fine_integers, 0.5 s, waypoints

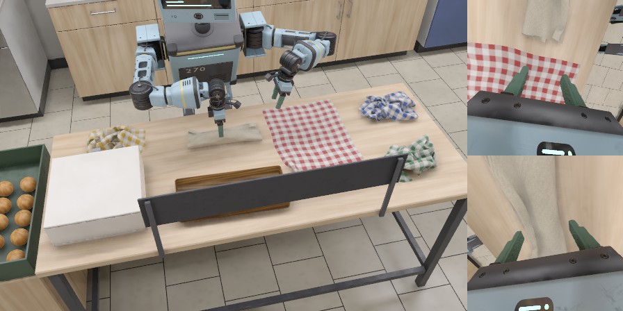R 458 3 78, -1 1 -100, 100 -4 -1, 86. L 428 268 153, 0 -26 -97, -100 0 0, 60. Base. Camera 1912 -170 1386, -69 11 -71, 19 98 -3
45751,349,7826,-22621,-21670,25,8591,42784,26791,15341,20770,-20866,2728,6015,0,0,0

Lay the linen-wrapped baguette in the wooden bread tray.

45952,759,3749,-22589,-21705,-35,8591,42774,26782,15322,20768,-20863,2733,6015,15,-3,0
